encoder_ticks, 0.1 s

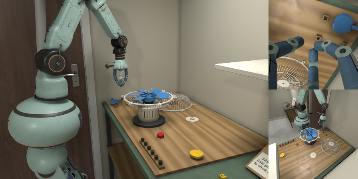R joints -25 19 120 -6 37 -45, 364 165 169, -2 -4 -100, 26 97 -4, 15, tips 0 -27 146, 8 5 146, -8 5 146. Torso joints 307. Base. Camera 18 -1115 494, 31 91 -27, 94 -33 -3
1764,2269,3415,1977,2474,1535,15,0,-27,146,8,5,146,-8,5,146,307,0,0,2048

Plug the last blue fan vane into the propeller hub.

1715,2310,3416,1979,2429,1283,15,0,-27,147,9,5,146,-8,5,146,307,0,0,2048
